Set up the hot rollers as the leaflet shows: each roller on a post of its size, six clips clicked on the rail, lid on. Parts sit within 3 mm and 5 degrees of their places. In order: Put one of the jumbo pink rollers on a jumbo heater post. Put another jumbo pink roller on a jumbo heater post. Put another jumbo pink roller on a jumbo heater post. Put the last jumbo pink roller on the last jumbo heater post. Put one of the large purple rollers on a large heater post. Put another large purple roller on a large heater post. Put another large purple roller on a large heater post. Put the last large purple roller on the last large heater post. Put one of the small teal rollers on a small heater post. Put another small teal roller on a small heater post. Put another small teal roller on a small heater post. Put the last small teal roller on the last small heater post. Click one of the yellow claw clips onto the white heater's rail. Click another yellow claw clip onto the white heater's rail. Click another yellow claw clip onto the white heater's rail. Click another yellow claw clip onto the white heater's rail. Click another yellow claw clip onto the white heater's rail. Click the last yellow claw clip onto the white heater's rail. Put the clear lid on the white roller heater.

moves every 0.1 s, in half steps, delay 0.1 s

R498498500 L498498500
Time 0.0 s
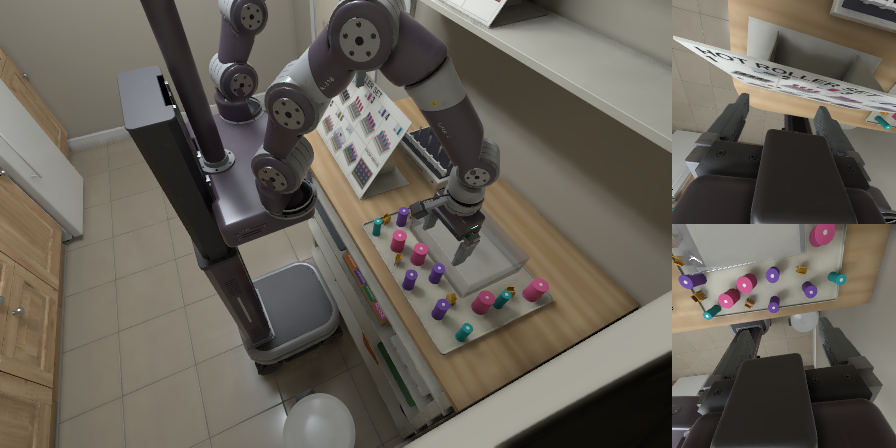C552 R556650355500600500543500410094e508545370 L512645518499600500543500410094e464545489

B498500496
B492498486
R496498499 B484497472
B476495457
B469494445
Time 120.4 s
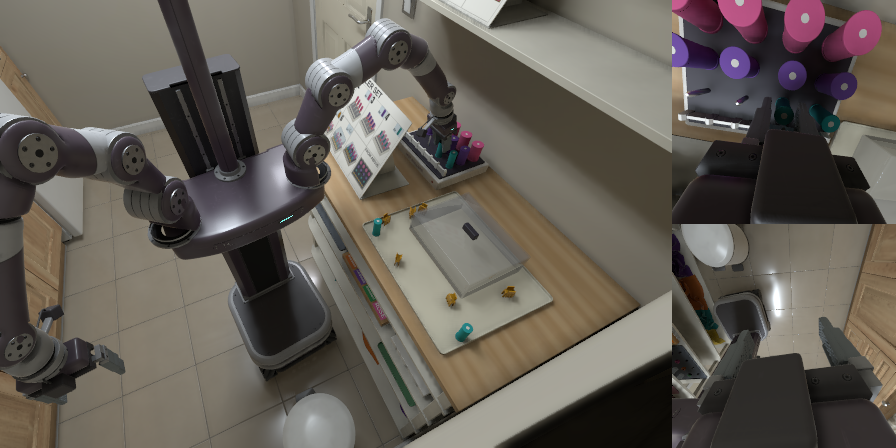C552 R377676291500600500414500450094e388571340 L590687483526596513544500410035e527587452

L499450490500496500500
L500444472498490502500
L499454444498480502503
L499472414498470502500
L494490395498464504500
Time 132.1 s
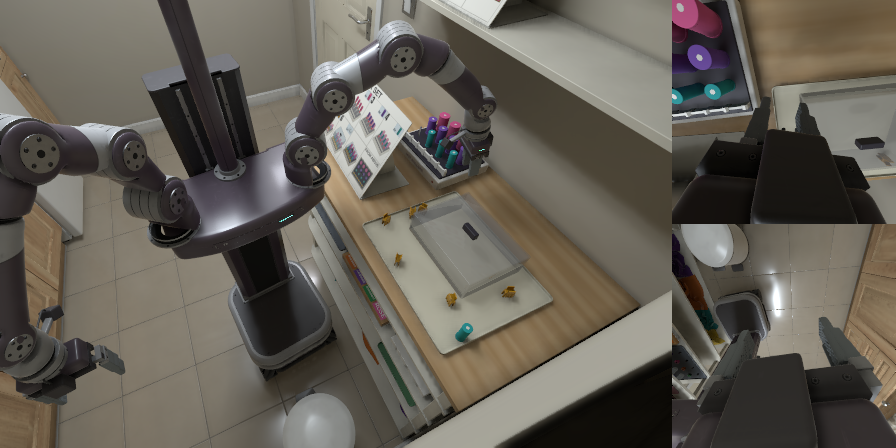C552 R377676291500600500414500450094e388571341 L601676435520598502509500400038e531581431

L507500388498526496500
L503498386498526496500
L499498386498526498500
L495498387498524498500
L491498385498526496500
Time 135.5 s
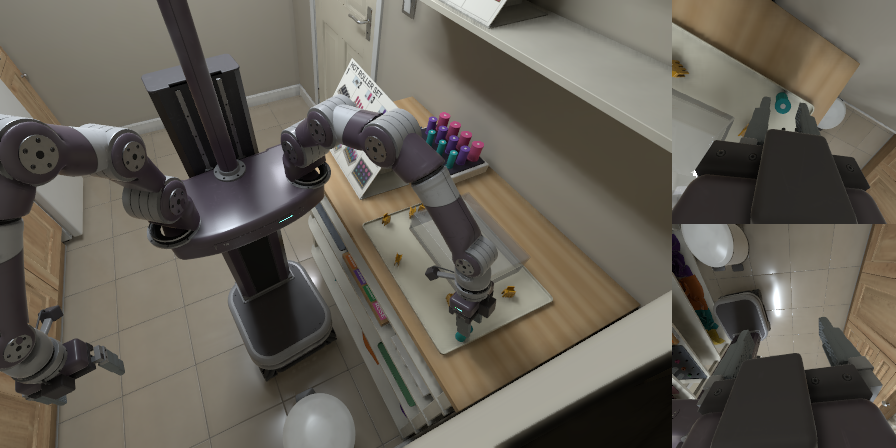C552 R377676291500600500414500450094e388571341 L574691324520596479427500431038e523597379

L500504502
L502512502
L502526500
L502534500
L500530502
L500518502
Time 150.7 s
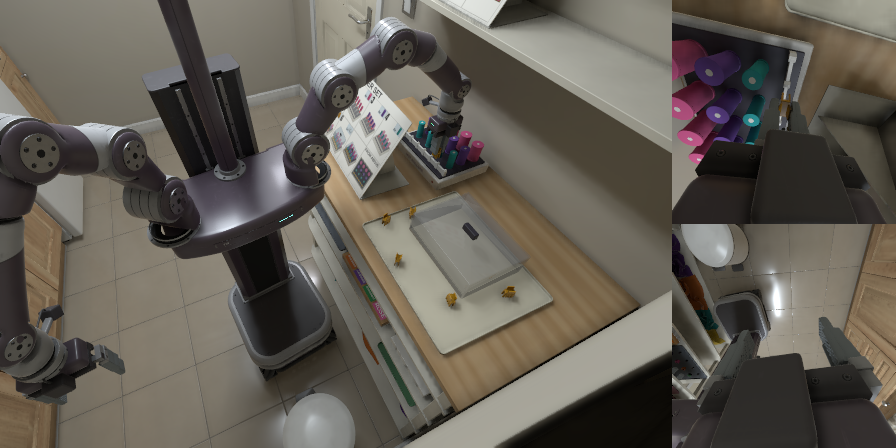C552 R377676291500600500414500450094e388571341 L582684472500600500409500458017e530586450

hold
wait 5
L496506500
L496514500
L498522500500502500500
L500526502
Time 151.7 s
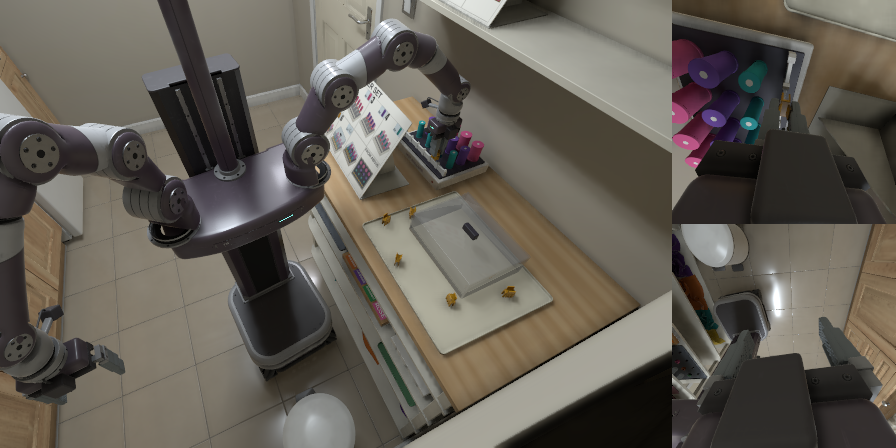C552 R377676291500600500414500450094e388572341 L582686471500600500409499458017e531587450

L498528500
L498530500
L498528500
L498524500
hold
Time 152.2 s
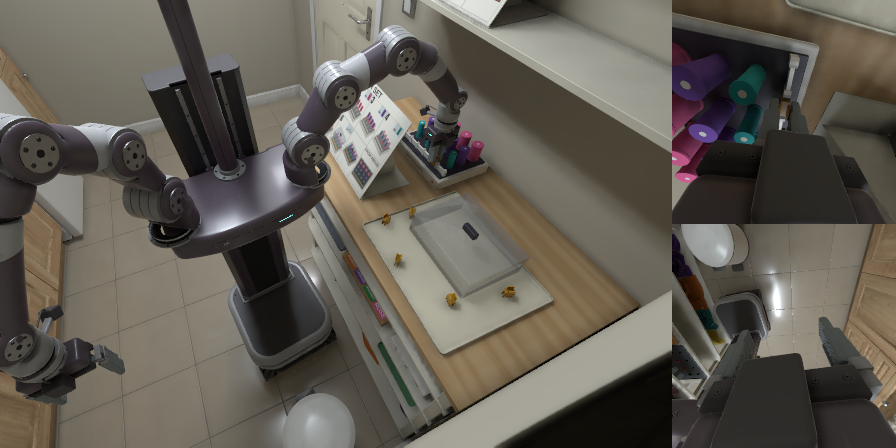C552 R377676291500600500414500450094e388571341 L582693472500600500409500459017e533590451

L498518498
hold
hold
L498506498
L496496498
L496494498
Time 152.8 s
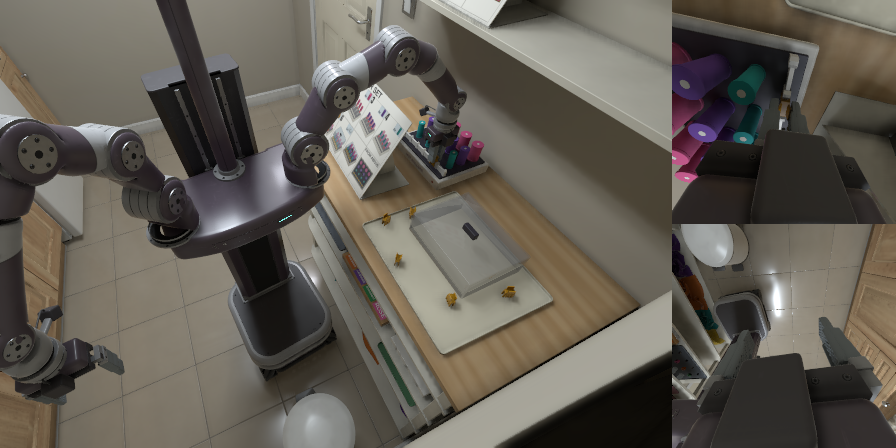C552 R377676292500600500414500450094e388572341 L582693472500600500409500458017e533590451

hold
hold
L496492498500500500512
hold
hold
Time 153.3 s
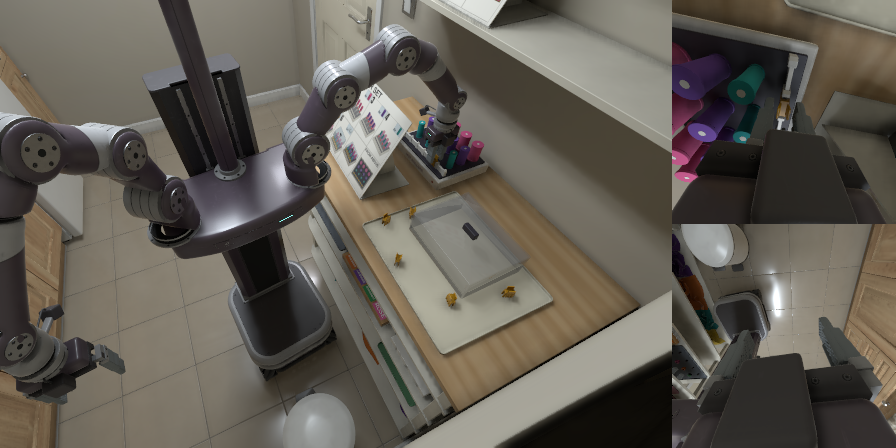C552 R377676291500600500414500450094e388571341 L582692471500600500409500459029e532590451

hold
L500496502
L500480502
L500464496
L502454474500506500500
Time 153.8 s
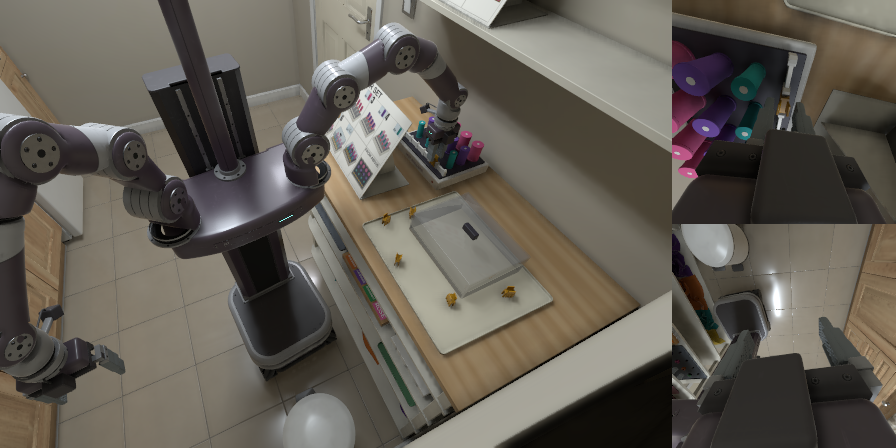C552 R377676292500600500414500450094e388571341 L582688471500600500409500459029e531588450

L503458448500512500500
L501472422500518500500
L496486402500524500500
L484498395500526502500
L472502396498526502500
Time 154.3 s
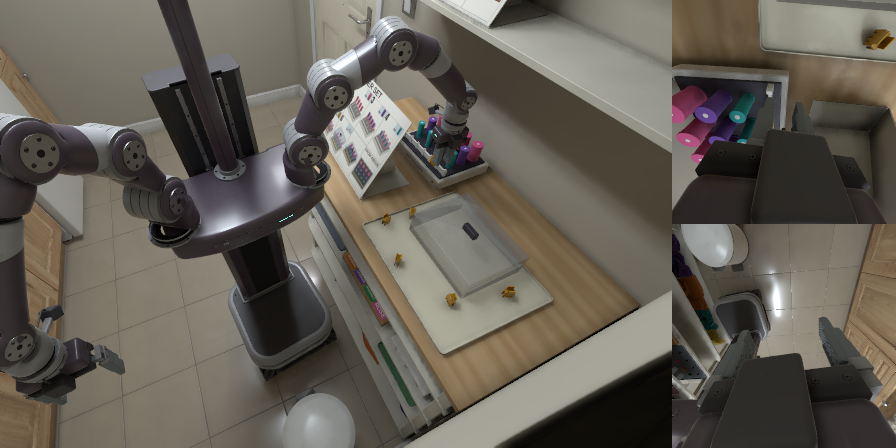C552 R377676291500600500414499450094e388571341 L581682451500600501403500475029e528581438

L456506401498526500500
L443510409498528500500
L433518418498526500500
L426526428498526502500
L427540444498522502500
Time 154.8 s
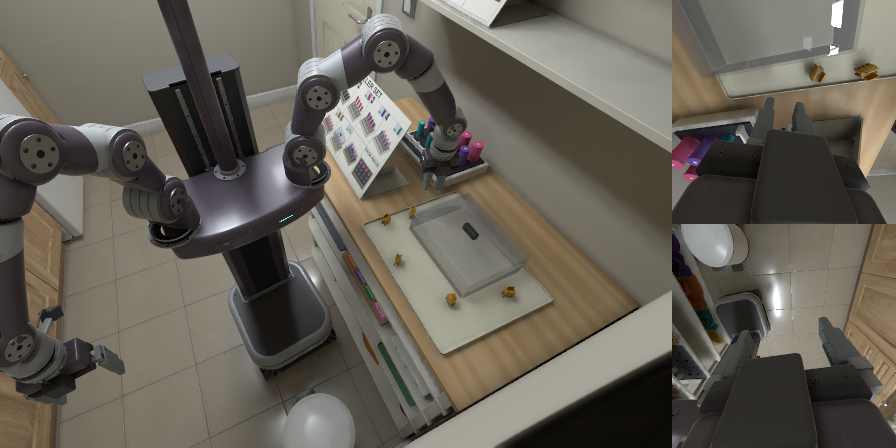C552 R377676291500600500414500450094e388571341 L567686428500600501400500498029e520576427

L438550458498518500500
L459548476498512500500
L480534491
L494520498
L498510500
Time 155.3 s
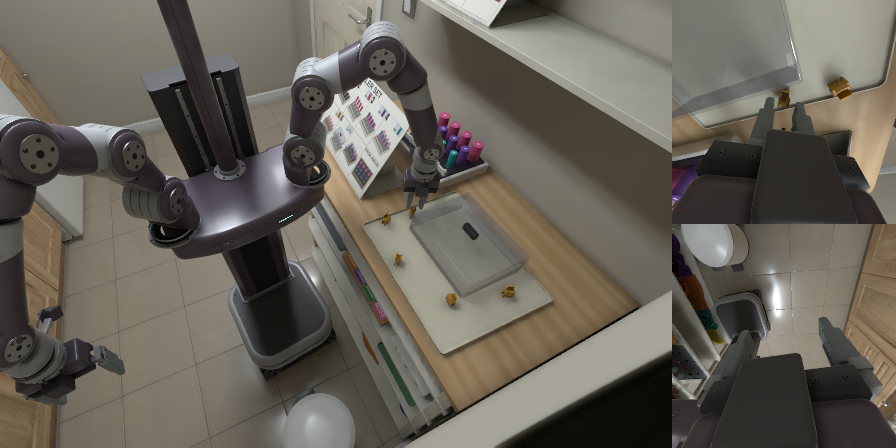C552 R377676291500600500414500450094e388571341 L558696421500600500400500507029e521579424

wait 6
L500498502
hold
hold
hold
L500512502
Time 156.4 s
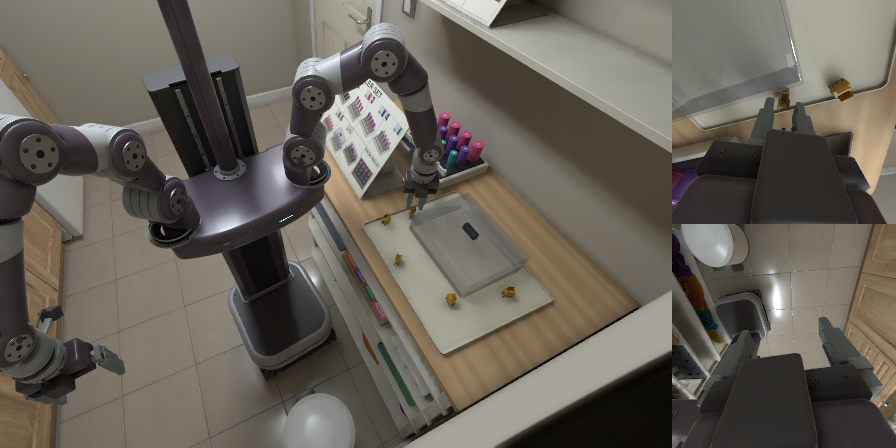C552 R377676291500600500414500450094e388571341 L558697422500600500400500507029e522579424

L502524504
L502530504
L500528502
L498516502
hold
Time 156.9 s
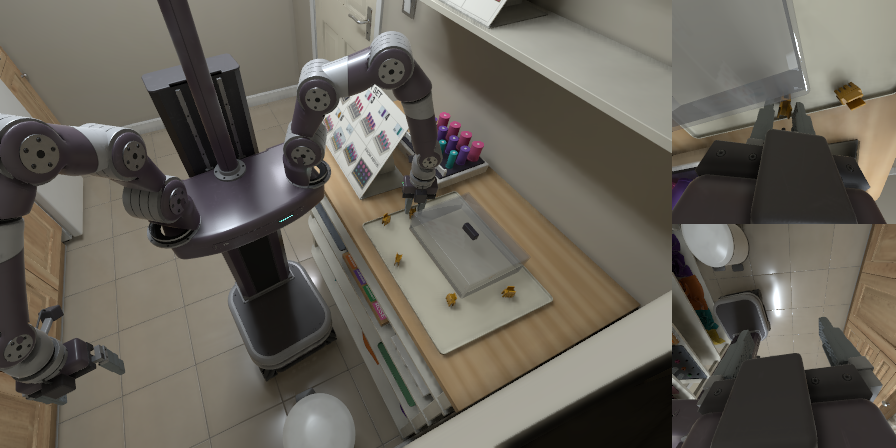C552 R377676291500600500414500450094e388571341 L558703422500600500400500507029e526583424

L500498500500500500500
L500498500500500500472
hold
L500500502
hold
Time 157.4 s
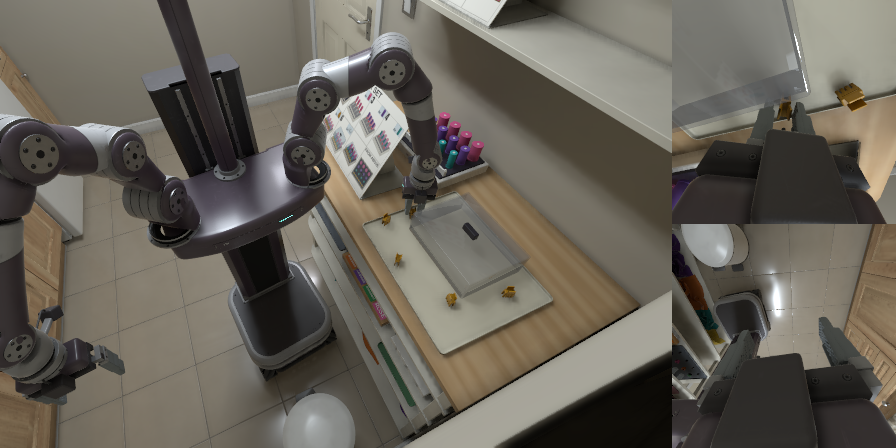C552 R377676291500600500414500450094e388571341 L558703422500600500400500507029e526583424

L498500500
hold
hold
hold
L498480502
L502456504
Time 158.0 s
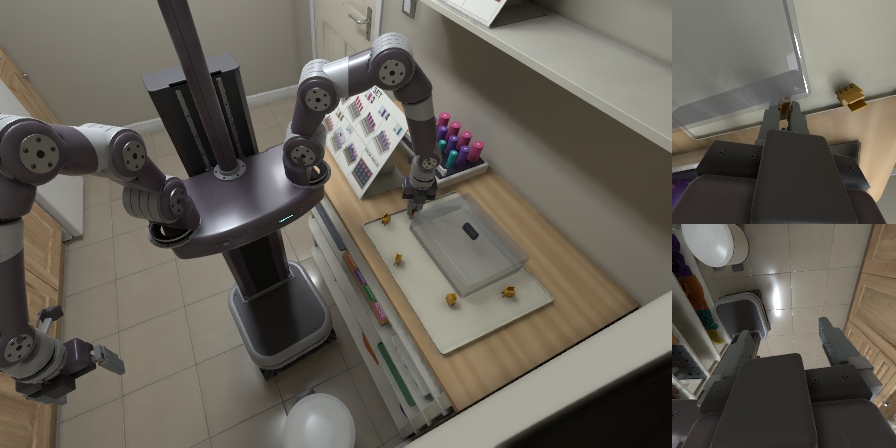C552 R377676291500600500414500450094e388572341 L558703422500600500400500507017e525583424

L517430513500496500500
L533418526500492502500
L554422543500488502500
L569438556500486500500
L574456568502484500500
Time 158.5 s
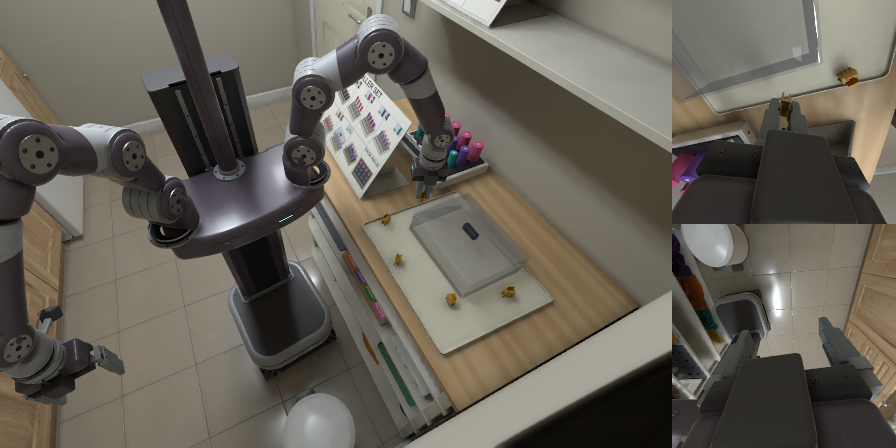C552 R377676291500600500414500450094e388572341 L566685428500600499400500501017e521576429

L576466579502484500500
L565476588502484500500
L555480595502482498500
L540484605502482498500
L526488610500482498500
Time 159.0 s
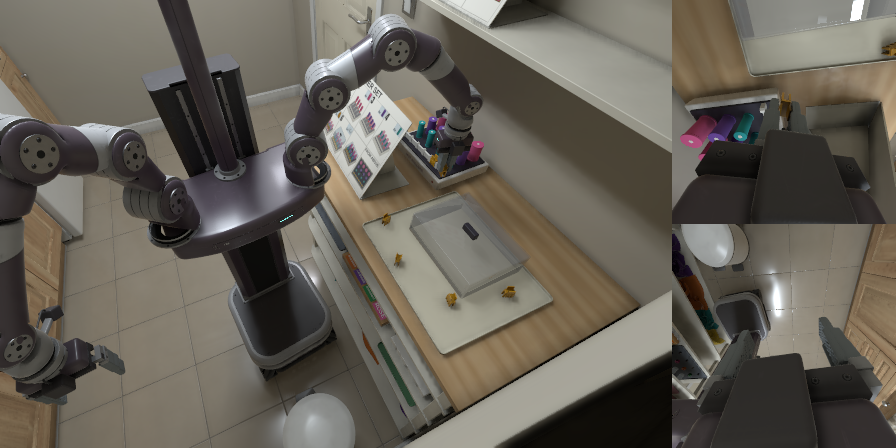C552 R377676291500600500414500450094e388572341 L584678450500600500401499486017e528581440

L506492611500482498500
L489494612502482500500
L474498609502482500500
L460500606502482500500
L448504599502482500500
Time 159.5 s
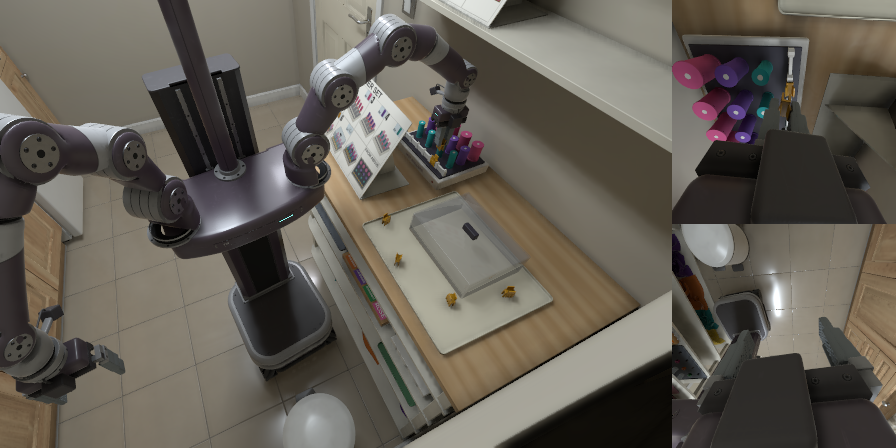C552 R377676291500600500414500450094e388572341 L583677479500600499405500470017e528584454

L443510591502484500500
L445522577502486500500
L457530556502490500500
L474528533502492500500
L489520511
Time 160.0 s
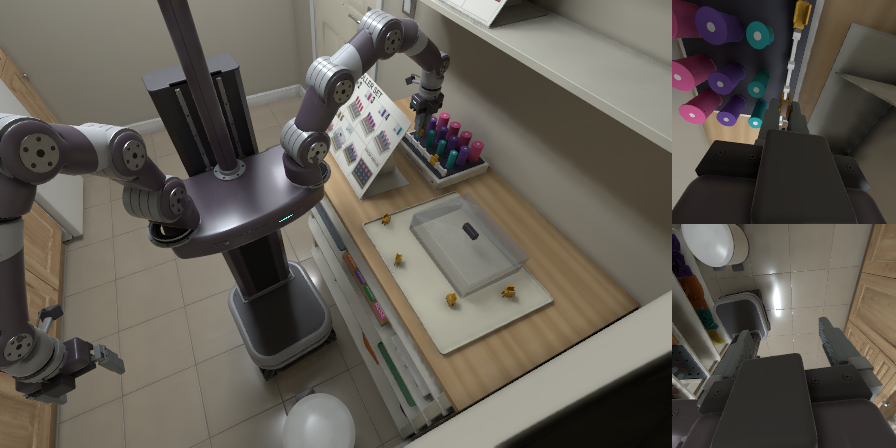C552 R377676292500600500414500450094e388572341 L570682498500600499409500459017e524587463

L496510502
L498504500
hold
hold
hold
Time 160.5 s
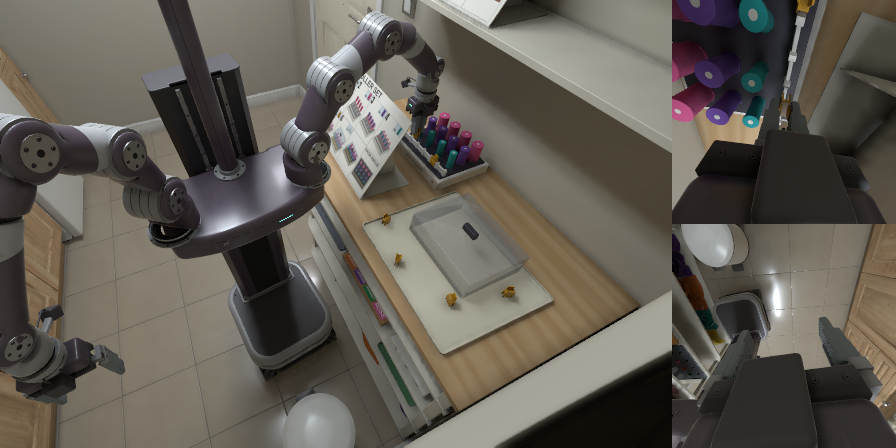C552 R377676292500600500414500450094e388571341 L570684499500600500409500458017e524587463

hold
hold
L498498496
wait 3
L500508500
L500516502500502500500
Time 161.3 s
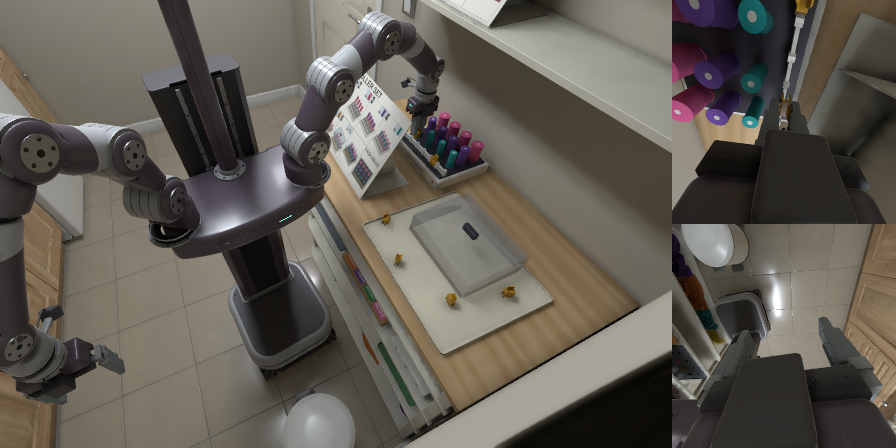C552 R377676292500600500414500450094e388571341 L570684499500600500409500458017e524588463

L500522502
L500526500
L500530500
L498532500
L498530498
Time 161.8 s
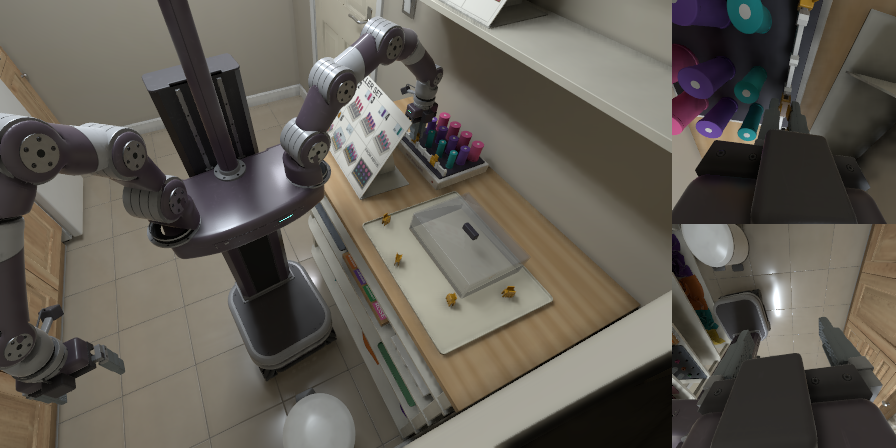C552 R377676292500600500414500450094e388572341 L570692499500600500409500458017e526592465

L498522498
L498518498
hold
hold
hold
L498506498
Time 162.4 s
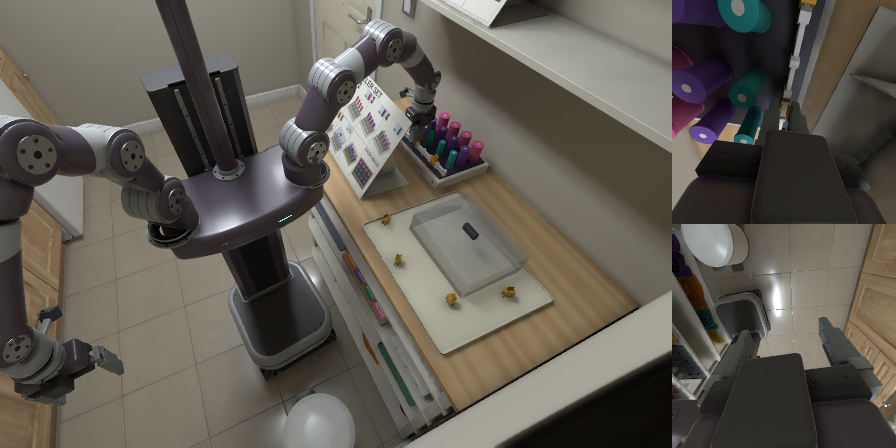C552 R376676291500600500414500450094e388572341 L570693499501600501409501459017e526592466

L498496500
L498494500
hold
hold
L498494500500500502512
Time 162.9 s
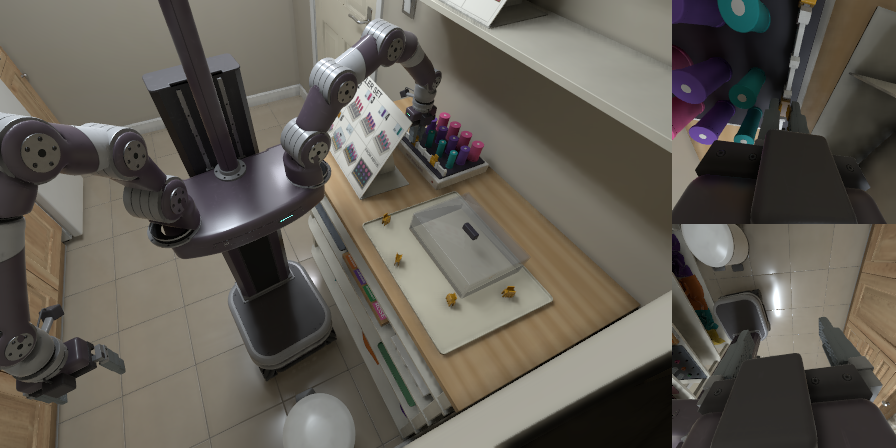C552 R377676292500600500414500450094e388572341 L570693499500600500409500459017e526592465

hold
hold
hold
L498496498
L498478498
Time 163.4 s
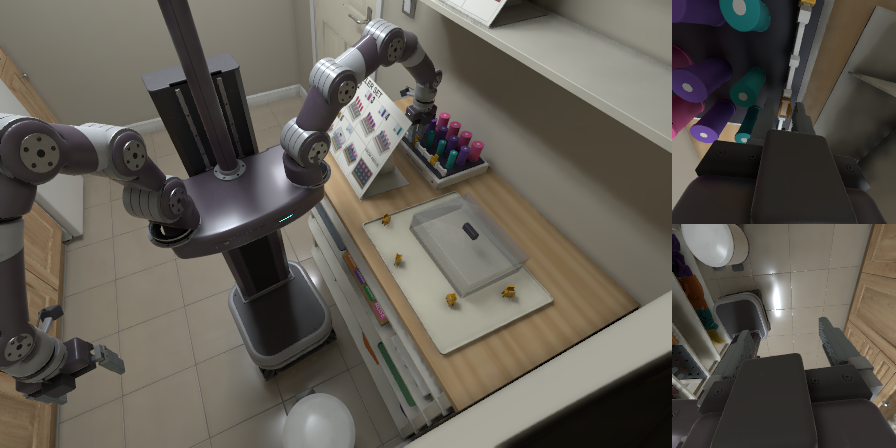C552 R377676292500600500414500450094e388571341 L570692499500600500409500459029e526592465

L500458496
L507444476500504500500
L517442449500510500500
L527456421500514500500
L530476402498518500500
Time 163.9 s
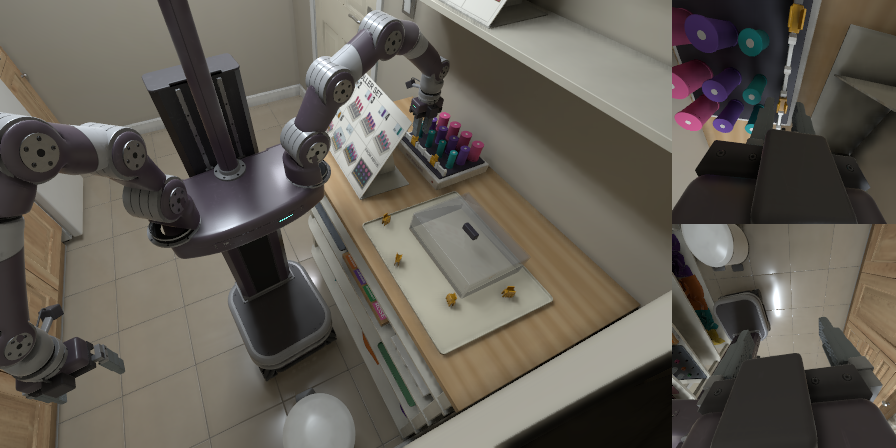C552 R377676292500600500414500450094e388571341 L573680490500600501407500464029e524584458

L528490391498520500500
L526496389498520500500
L520498389498520500500
L513500387498520500500
L505498386498520500500
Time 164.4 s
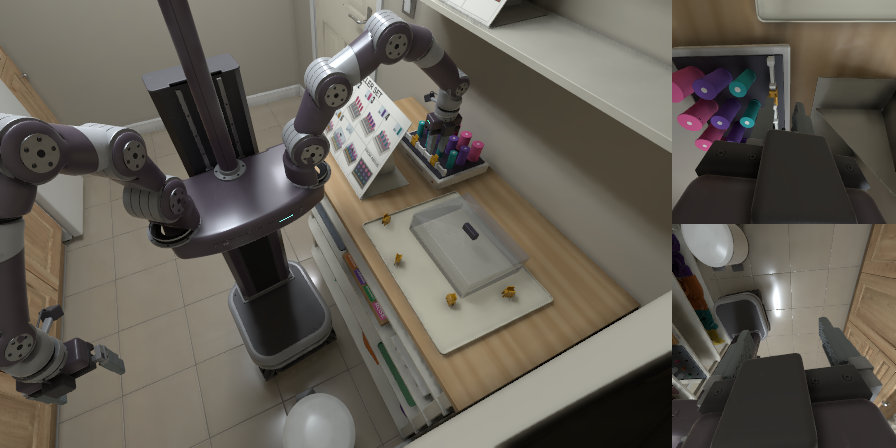C552 R377676291500600500414499450094e388571341 L579679461500600500402500482029e526580443

L499498386498520500500
L491500385498520500500
L485500387498520500500
L476500388498520500500
L468500390498520500500
